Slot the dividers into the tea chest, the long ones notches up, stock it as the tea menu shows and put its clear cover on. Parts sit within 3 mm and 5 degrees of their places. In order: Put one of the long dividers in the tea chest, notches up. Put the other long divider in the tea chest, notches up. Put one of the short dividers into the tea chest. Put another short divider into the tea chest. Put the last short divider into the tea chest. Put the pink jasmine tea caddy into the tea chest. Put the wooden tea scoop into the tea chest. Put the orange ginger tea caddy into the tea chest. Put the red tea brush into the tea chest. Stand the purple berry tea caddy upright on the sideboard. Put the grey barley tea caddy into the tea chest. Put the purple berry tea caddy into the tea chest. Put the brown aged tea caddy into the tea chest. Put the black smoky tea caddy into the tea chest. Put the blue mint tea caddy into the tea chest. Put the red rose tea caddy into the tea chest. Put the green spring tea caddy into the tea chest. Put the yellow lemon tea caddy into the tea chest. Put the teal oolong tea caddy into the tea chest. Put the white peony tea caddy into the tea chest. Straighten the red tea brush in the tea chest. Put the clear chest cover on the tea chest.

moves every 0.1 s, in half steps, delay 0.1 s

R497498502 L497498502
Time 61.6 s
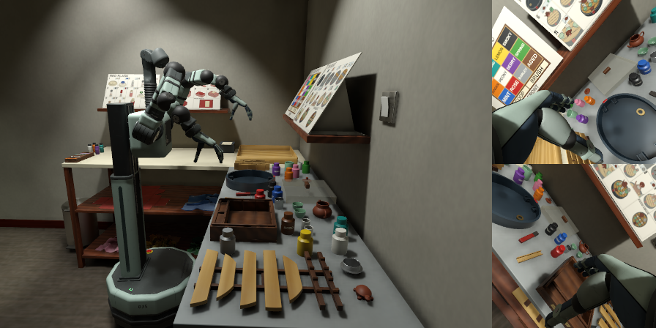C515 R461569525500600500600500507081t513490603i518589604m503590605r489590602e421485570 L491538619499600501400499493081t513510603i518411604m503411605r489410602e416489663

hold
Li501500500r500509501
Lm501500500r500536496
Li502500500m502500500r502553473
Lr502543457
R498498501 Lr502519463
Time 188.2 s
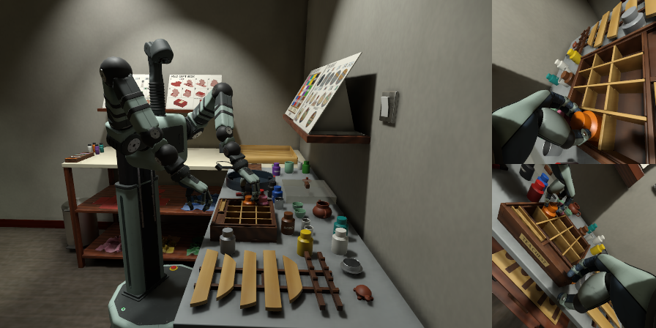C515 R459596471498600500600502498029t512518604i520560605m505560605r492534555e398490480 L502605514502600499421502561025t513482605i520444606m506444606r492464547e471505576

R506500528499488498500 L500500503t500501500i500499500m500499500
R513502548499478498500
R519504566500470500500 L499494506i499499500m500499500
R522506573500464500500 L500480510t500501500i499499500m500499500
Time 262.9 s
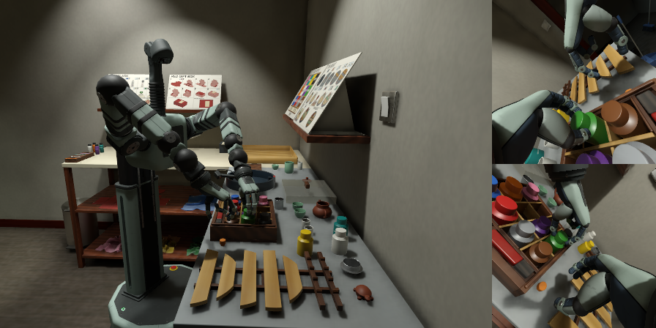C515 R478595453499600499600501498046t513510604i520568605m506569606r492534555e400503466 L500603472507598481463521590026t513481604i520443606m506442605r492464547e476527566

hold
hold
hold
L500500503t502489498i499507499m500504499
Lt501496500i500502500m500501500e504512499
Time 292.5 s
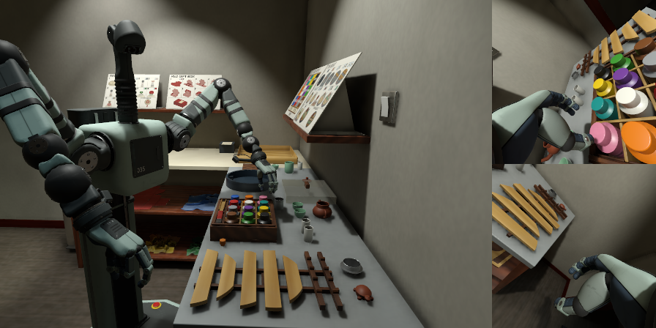C515 R444587365499600499597501478046t513510604i520568605m506569606r492534555e376491398 L523595514509599488436515576046t512490605i520432606m505432606r492466554e470500574

L584498552506466505500
L584500552506466505500r500500501e520510483
L584500552506466505500e522514483
L580500550506468505500
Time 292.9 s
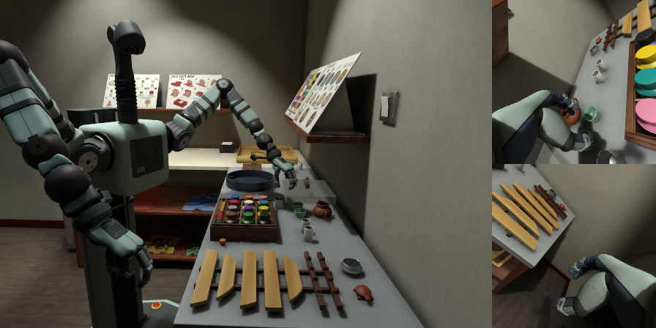C515 R444587365499600499597500478046t513510604i520568605m506569606r492534555e376491398 L542596525506600494419509558046t512490605i520432606m505432606r492466556e474502571

L572500546505472504500
L550508533502480503500
L526514518501488502500
L509510508
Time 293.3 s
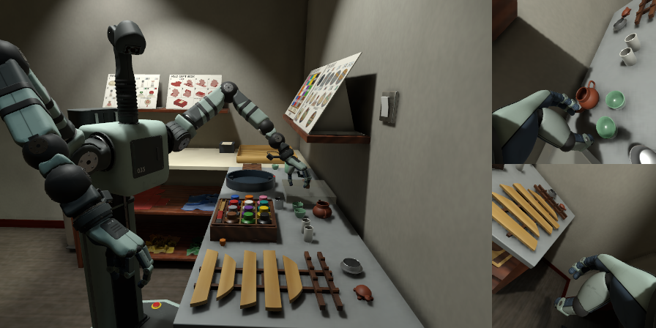C515 R444587365499600498597501478046t513510604i520568605m506569606r492534555e376491398 L553598532504600497411505545046t512490605i520432606m505432606r492466556e479505567

hold
hold
hold
B499501500
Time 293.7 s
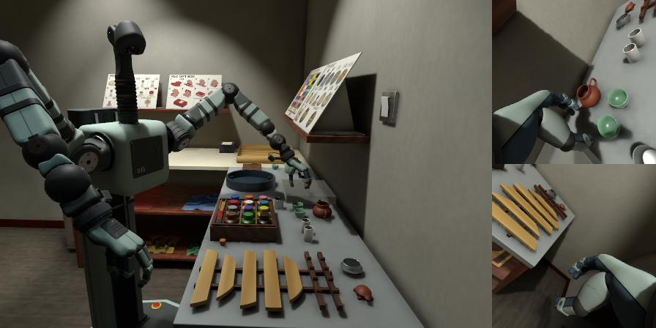C515 R444587365499600498597500478046t513510604i520568605m506569606r492534555e376491398 L554598533505600498410505544046t512490605i520432606m505432606r492466556e479506567

B493507500
L498498501 B483517500
B472527499
B466533499
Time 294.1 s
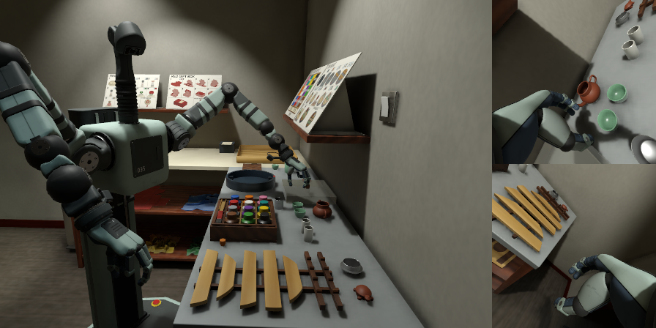C515 R441588373499600499597501478046t513510604i520568605m506569606r492534555e372491407 L551598540504600498410505544046t512490605i520432606m505432606r492466556e476505576

B465534500
B470530500
B480520500
hold
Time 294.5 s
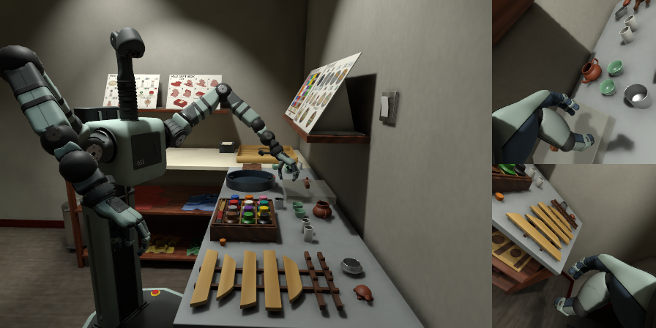C515 R434586392499600498597500478046t513510604i520568605m506569606r492534555e367492423 L544598559505600497411506544046t512490605i520432606m505432606r492466556e471506592

hold
hold
hold
hold
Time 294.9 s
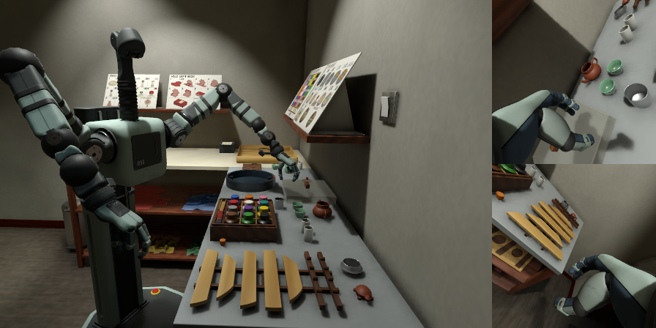C515 R435588390499600499597501477046t513510604i520568605m506569606r492534555e367492423 L545598556504600498411505544046t512490605i520432606m505432606r492466556e470506592

hold
hold
hold
hold
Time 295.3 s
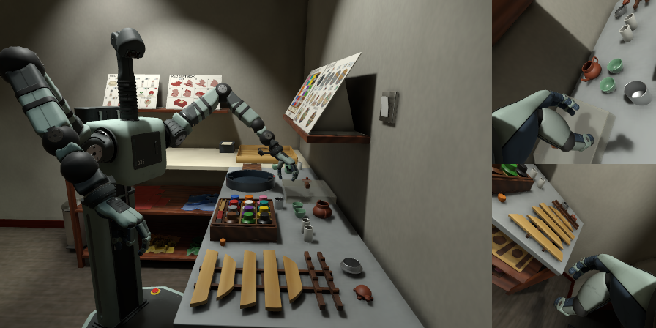C515 R435587391499600498597500478046t513510604i520568605m506569606r492534555e367491423 L545598558505600498410505544046t512490605i520432606m505432606r492466556e470506592

hold
R504498519t500503500i499498500m500498500e519492508 L507500510500496500500t500498500i500502500m500503500
R516500541500498500500t500506500i499495500m500495500e540482523 L520502520500490500500t500495500i500505500m500506500
R530504567500496500500i500495500m500495500e562476536 L542506533500480500500
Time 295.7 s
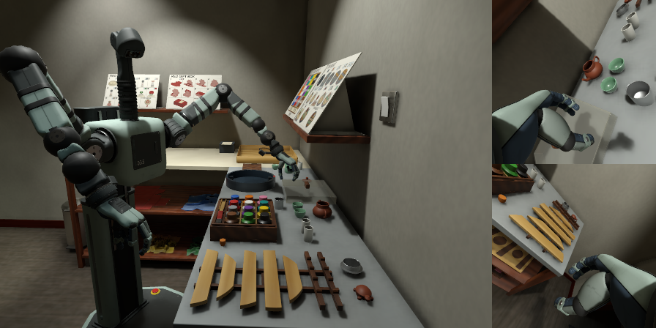C515 R436587394499600498598500478041t513513604i520566605m506566606r492534555e371489426 L547598559505600498409505541042t512489605i520434606m505435606r492466556e471506592

R539506586502494499500t500504500i500495500m500495500e563478541 L559508546500472500500t500495500i500505500
R542506596502494499500t500504500i500495500m500495500e552482536 L568510551500468500500t500498500i500502500m500502499
R540504597500494500500 L569510553499466498500t501493499i500504499m500504498r500500499
R538504594500494500500t500501500i500499500 L567510553499468498500t500498500i500501500m500500499r500501500
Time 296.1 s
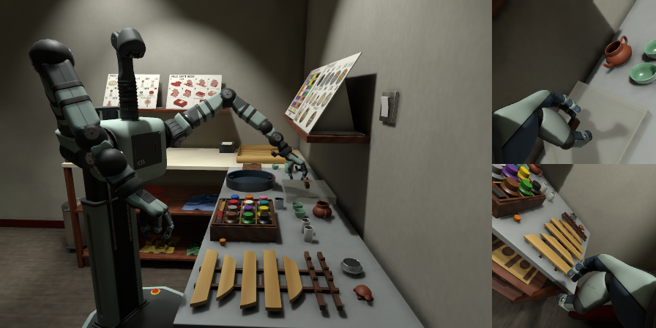C515 R446588414499600498598501482030t513518604i520560605m506560606r492534555e382485434 L561601570505600499402505520032t513484604i520439605m505439605r492466555e477513589

R541506594502492499500t500506499i500497499m500496499r500500499 L560512547500472500500m500499500r500501500
R541506594502492499500t500501500i500499500m500499500r500499500 L542514533502478499500i500499500r500500501
R541506594502494499500t500503500i500498500m500498500r500500499 L523514518502488499500r500499500
R541506594502494499500t500499500i500501500m500501500r500500501e549500546 L506508508
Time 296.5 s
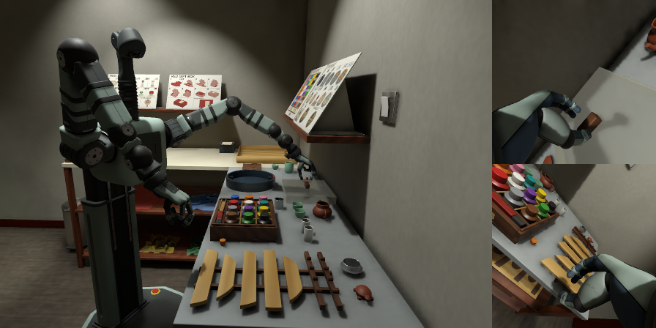C515 R455590434499600499599500487025t513520604i520558605m506558605r492533555e393483445 L571604577505600500400505504031t513483605i520439605m505438605r492466556e482521585

R539504596502494499500t500499500i500501500 L500502503499498498500
R541504594502494499500
R541506594502494499500
R542506593502492499500
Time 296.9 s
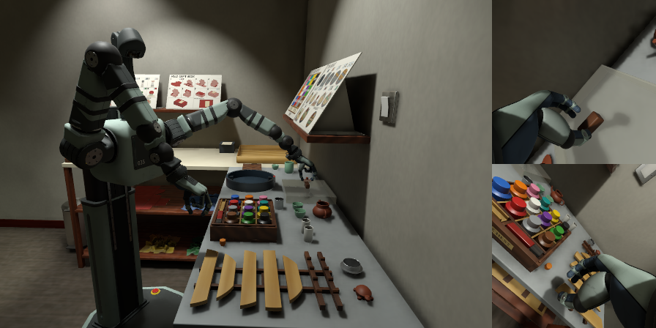C515 R464591455500600499600500491027t513520604i520559605m506559605r492534556e403484458 L572605578505600499400505503031t513483605i520439605m505438605r492466555e482522585

R540506590502492499500
R537508587503494500500e534518529
R533510580502496499500e533520508
R524512559502496499500e532520499
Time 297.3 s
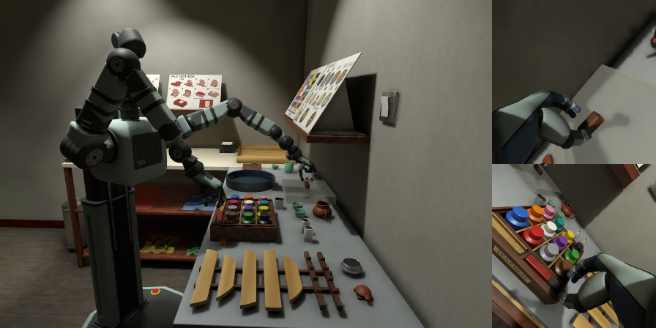C515 R473593474500600500600500496027t513520604i520559605m506559605r492534556e410487466 L572605578505600499400505503031t513483605i520439605m505438605r492466555e482522585

R515514536e528520494
R505508516e518514491
R501502504e509506496
hold
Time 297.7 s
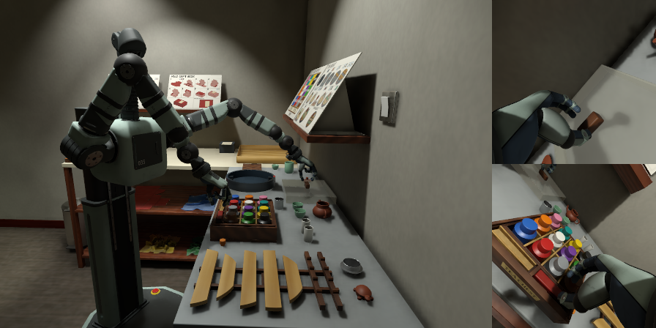C515 R476595479500600500600500497027t513520604i520559605m506559605r492534556e414489465 L572605578505600499400505503031t513483605i520439605m505438605r492466555e482521585

hold
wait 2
R496498498 L496496498
R495498496
hold
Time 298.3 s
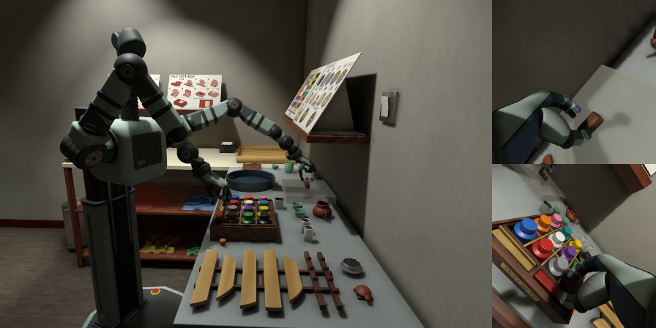C515 R476595479500600500600500497027t513520604i520559605m506559605r492534556e414489465 L572604578505600499400505503031t513483605i520439605m505438605r492466555e482521585

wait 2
Rt500499501i500502501
Rt500493502i499509502m499494497
Rt500484502i497516502m499482482
Rt500476499i496521499m499478466
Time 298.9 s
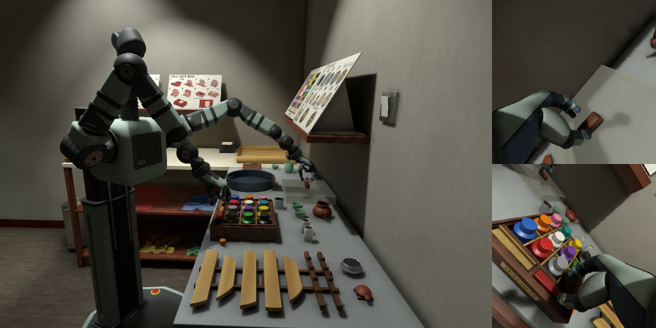C515 R476595478500600500600500497035t513512606i519569607m506550599r492534556e414489465 L572604577505600499400505503031t513483605i520439605m505438605r492466555e482521585

Rt500480498i495518497m499486467
Rt500485497i496512497m500497478
Ri497507498m501499492
Rm501500496
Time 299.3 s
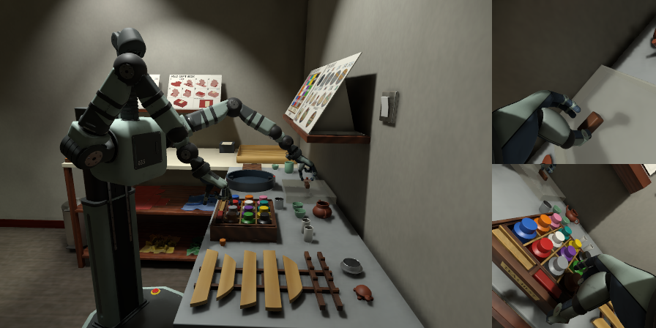C515 R476595478500600500600500497058t513491604i514587604m504537565r492534556e414489465 L572604577505600499400505503031t513483605i520439605m505438605r492466555e482521585

Rm501500497
hold
Rm500500499
R499500498t500506501i500495501
R500502497t500509500i500491499
R504504495t500511495i500489494
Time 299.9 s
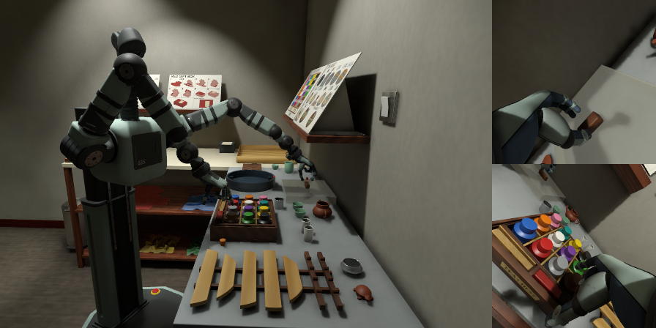C515 R476595478500600500600500497055t513493604i513585605m505537562r492534556e414489465 L572604577505600499400505503031t513483605i520439605m505438605r492466555e482521585

Rt500511490i500490490
Rt500511488i500491489
R497498500500500497500t500510491i500491492
Rt501510495i501491496
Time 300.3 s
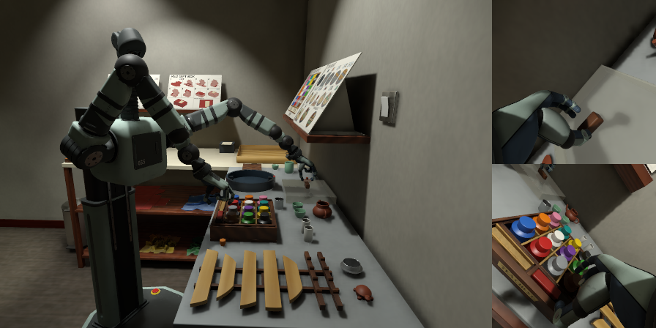C515 R476596478500600500600500497033t513508594i513570594m505537562r492534556e415490465 L572604577505600499400505503031t513483605i520439605m505438605r492466555e482521585

Rt501510498i501491499
Rt500503499i500497499r500500499
Rt500498500i500499500
Rt500499500i500498500
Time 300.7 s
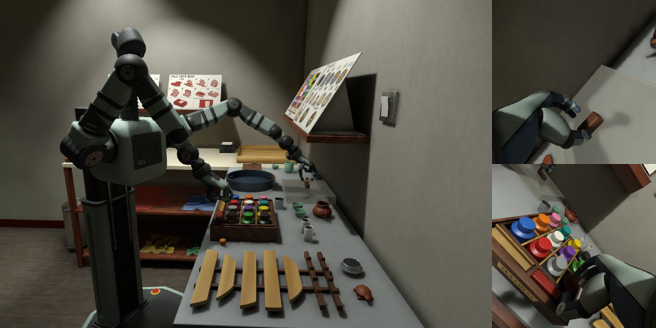C515 R477596478501600500600499497020t514517590i514562591m505537562r492534555e414490465 L572604577505600499400505503031t513483605i520439605m505438605r492466555e482521585

Rt500502500
Rt500504500
Rt500501500i500499500
Rt500503499i500496499m500500499r500500499
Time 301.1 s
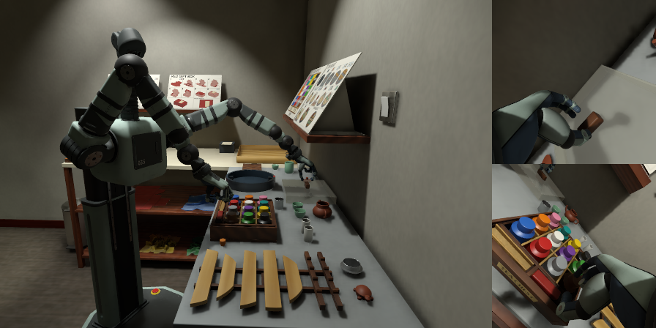C515 R477596478501600500600499497018t514518590i514560591m505537562r492534555e414490465 L572604577505600499400505503031t513483605i520439605m505438605r492466555e482521585

Rt500501500i500500501m500500501r500500501
R497502500t500502500i500498500m500501500r500500501
R497518500t501500501i500502501m500500501
R497536500i500501500
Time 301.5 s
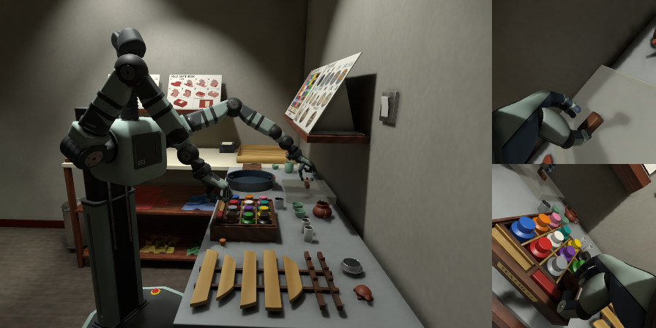C515 R476596478501600500600499497015t514520590i514558591m505537562r492534556e416491465 L572604577505600499400505503031t513483605i520439605m505438605r492466555e482521585

R497544500
R496542498
R496534498500500500500
R497524500e520522487
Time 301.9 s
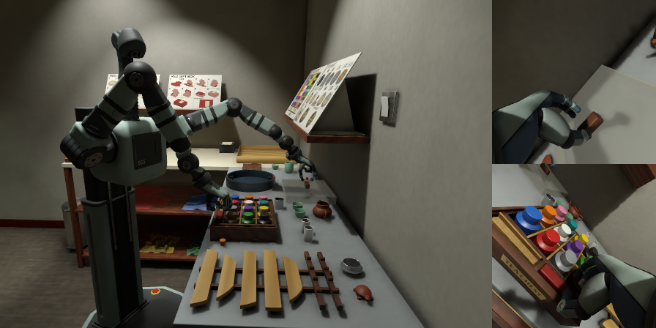C515 R477605478501600500600499497016t514519591i514559591m505537563r492534556e421495465 L572605577505600499400505503031t513483605i520439605m505438605r492466555e482521585

R497512500e514516485
hold
hold
hold
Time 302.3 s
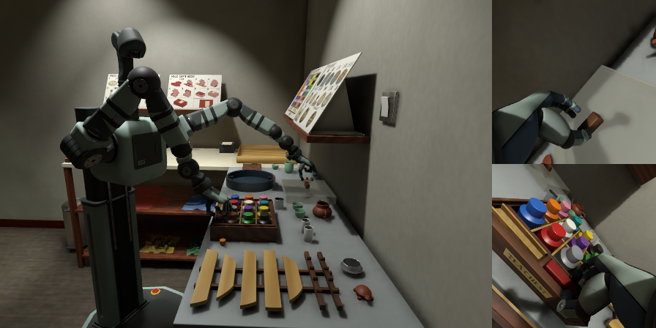C515 R476608478500600500600500497016t514519591i514559591m505537563r492534556e423498463 L572604577505600499400505503031t513483605i520439605m505438605r492466555e482521585

hold
hold
R497504500
R497508500
R497510500
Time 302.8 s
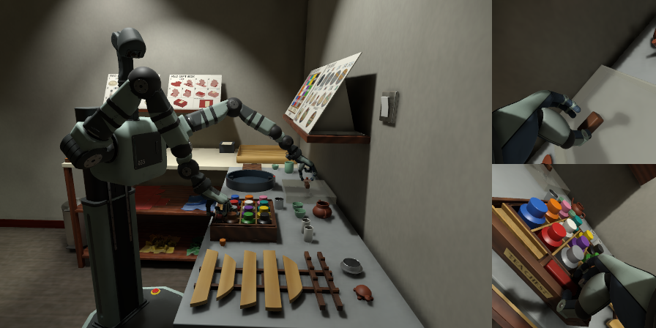C515 R476609478500600500600500497016t514519591i514559591m505537563r492534556e424499463 L572604577505600499400505503031t513483605i520439605m505438605r492466555e482521585

R497510500
R496510501
R497498500
hold
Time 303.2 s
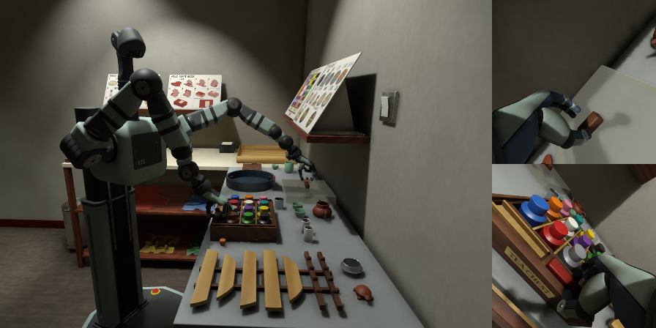C515 R476610478501600500600499497016t514520591i514559591m505537563r492534556e425499463 L571604578505600499400505503031t513483605i520439605m505438605r492466555e482521585

hold
hold
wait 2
Rt500503500i500498500
Rt500505499i500495500
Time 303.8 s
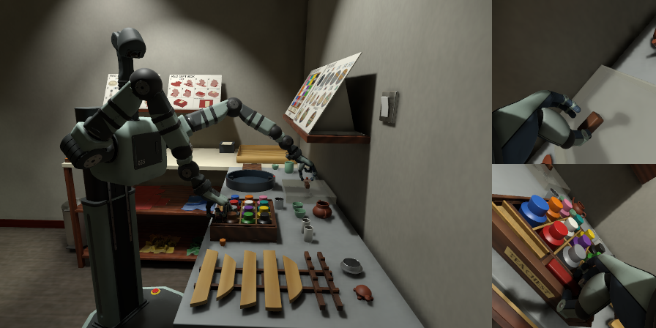C515 R476610478500600500600500497015t514520591i514559591m505537563r492534556e425499463 L572604577505600499400505503031t513483605i520439605m505438605r492466555e482521585

R497498500
Rt500503500i501495500
Ri501495500
Rt500502500i501495500
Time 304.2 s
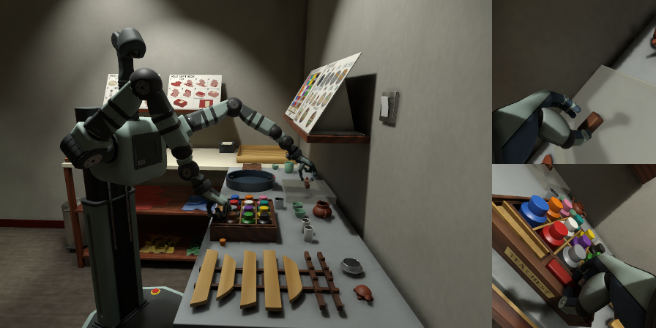C515 R476610478500600500600500497008t514524591i515553592m505536563r492534556e425499463 L572604577505600499400505503031t513483605i520439605m505438605r492466555e482521585

Rt500498500i500499500
Rt500501498i500497498m500500498r500500499
Rt501505498i501495497m500500497r500500497
Rt501507497i501494496
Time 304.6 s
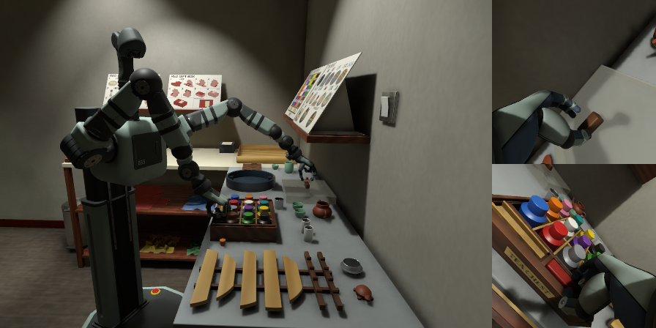C515 R476610478500600500600500497007t515524590i515551591m505537561r492534554e425499463 L572604577505600499400505503031t513483605i520439605m505438605r492466555e482521585

Ri501494497m500500497
Rt500508497i501492497r500500498
Rm500500497r500500498
Rr500500498
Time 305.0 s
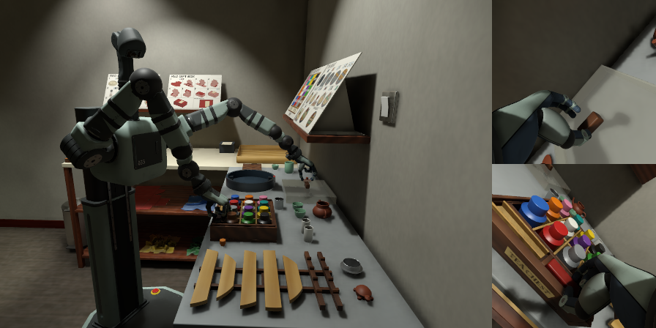C515 R476610478500600500600500497006t515525590i515551592m505537558r492534552e425499463 L572604577505600499400505503031t513483605i520439605m505438605r492466555e482521585

Rm500500497r500500498
hold
Rm500500498r500500498
R496500495
R497500492m500501498r500501498
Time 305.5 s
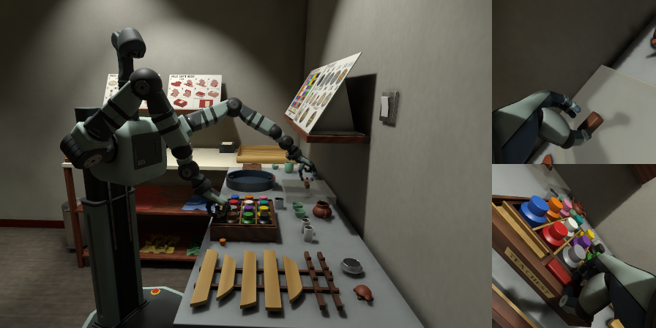C515 R476610478500600500600500497006t515525590i515551592m505537555r492534549e424499463 L572604578505600499400505503031t513483605i520439605m505438605r492466555e482521585

hold
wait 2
Rt500505498i501494497r500501500
Rt500501500i500499500r500501500
Rt500499500i500501500r500499500
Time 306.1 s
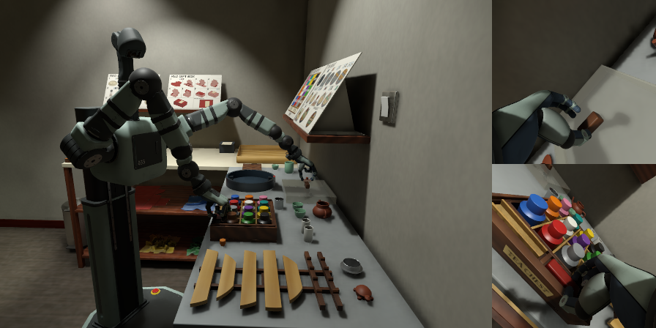C515 R476610477500600500600500497007t515525590i515552592m505538553r492535547e424499462 L572604577505600499400505503031t513483605i520439605m505438605r492466555e482521585

Rr500499500
Rt500498500i500501500
Ri500501500
Rt499495501i499504500
Rt499495500i499508499m500499504r500500503
Ri499508499m500499506r500499505
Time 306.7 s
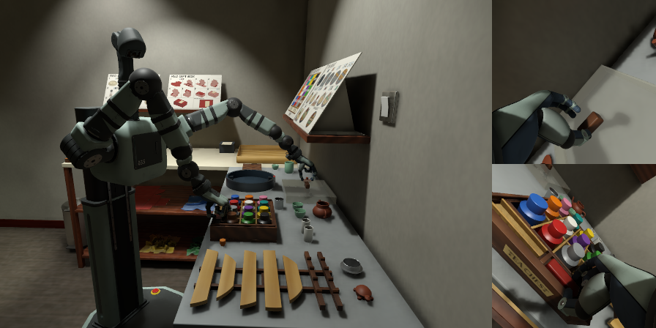C515 R476610477500600500600500497015t514520591i514557592m505537554r492534548e424499462 L572604577505600499400505503031t513483605i520439605m505438605r492466555e482521585

Rt500499500m500499506r500500506
Rt500501500m500500505r500500504
Rr500500503
Rm500500502
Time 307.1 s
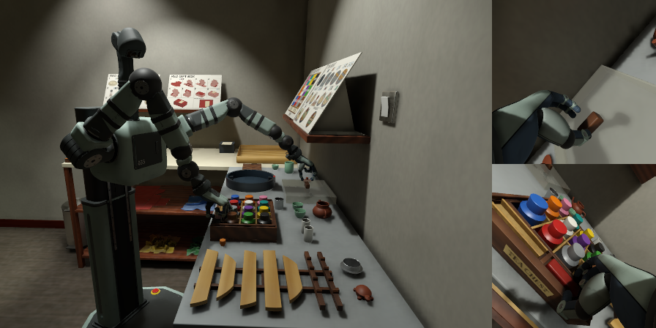C515 R476610477500600500600500497017t514519590i514561591m505536561r492534555e424499462 L572604577505600499400505503031t513483605i520439605m505438605r492466555e482521585

hold
R499494498i500500501m500500501
R499482498i500499501
R497466500i500498500
R497446500i500498500
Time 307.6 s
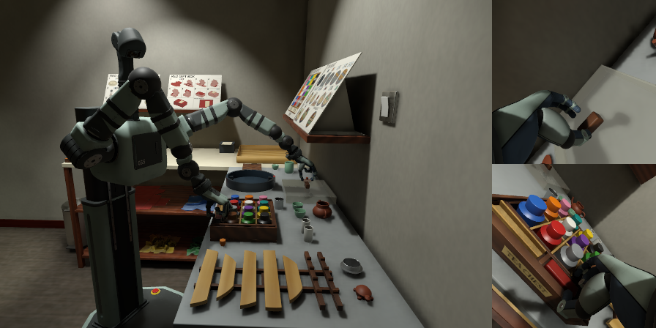C515 R476607477500600500600500497017t514520590i514561592m505536562r492534555e422497462 L572605577505600499400505503031t513483605i520439605m505438605r492466555e482521585

R497436500
R498442497
R499456498
R499476498
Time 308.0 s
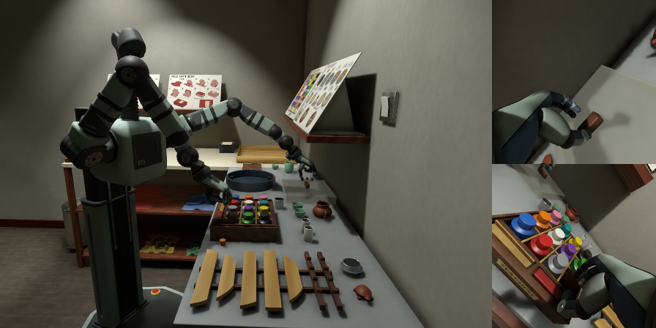C515 R476595477501600500600499497016t514520590i514560592m505536562r492534555e414489462 L571604578505600499400505503031t513483605i520439605m505438605r492466555e482521585

hold
hold
R497500500 L497510500
L497524500
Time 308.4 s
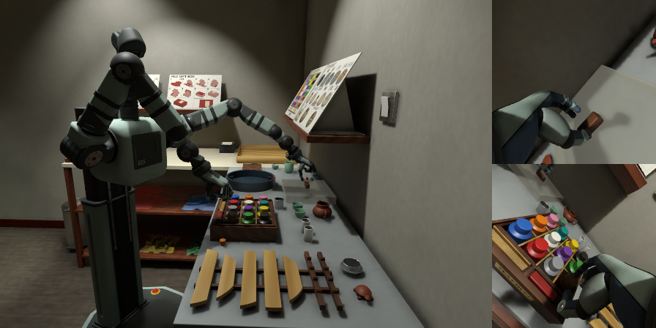C515 R476593477500600500600500497016t514520590i514560592m505536562r492534555e413489462 L572605577505600499400505503031t513483605i520439605m505438605r492466555e483522585

L497530500
L497528500502500499500
L497516500
hold
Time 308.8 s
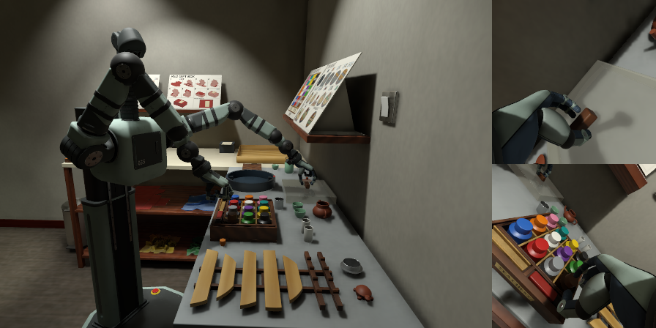C515 R477593477500600500600500497016t514520590i514560592m505536562r492534555e413489462 L572611578505600500400505503031t513483605i520439605m505438605r492466555e484525585

hold
hold
Lt501488500i498505500m498505501
Lt502485499i498510498m498510497
Lt502484498i499510498m499510497
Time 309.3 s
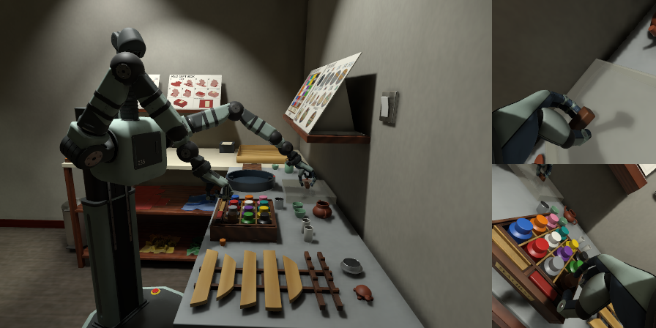C515 R476593477500600500600500497016t514520590i514560592m505536562r492534555e413489462 L572611578506600500400506503023t513477605i519441605m504441605r492466555e484525585

Lt502482496i500510497m500510496
Lt502480494i500510497m500509496
Lm500509496
Lt501479493
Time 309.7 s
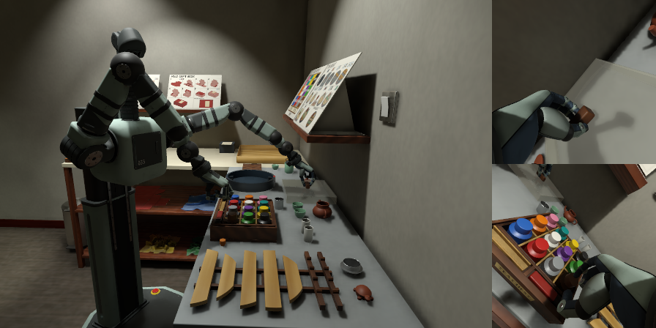C515 R476593477500600500600500497016t514520590i514560592m505536562r492534555e413489462 L572611578505600500400505503013t514471605i519446604m503446603r492466555e484525585

hold
hold
Lt501479492
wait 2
L497492500
L497484500
L496470498
L494458495
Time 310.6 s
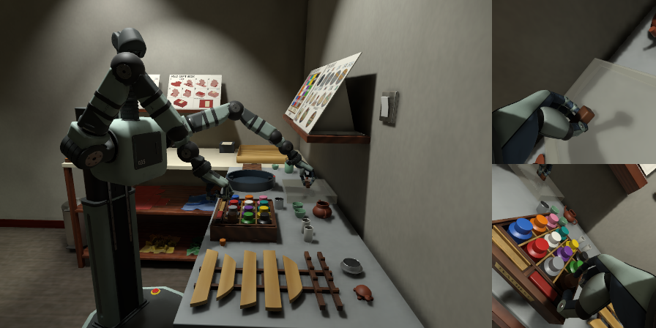C515 R477594477500600500600500497016t514520590i514560592m505536562r492534555e413489462 L572609578505600500400505503013t513471605i519446604m503446603r492466555e483524585

L484446489500500500500
L472444483
L469456478
L467478480
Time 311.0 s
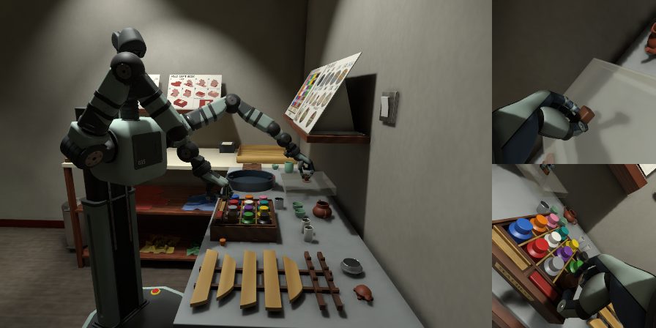C515 R476593477500600500600500497016t514520590i514560592m505536562r492534555e413489462 L567599575505600500400505503013t514471605i519446604m503446603r492466555e479515586

L479490486
hold
L497496500498502501500
hold
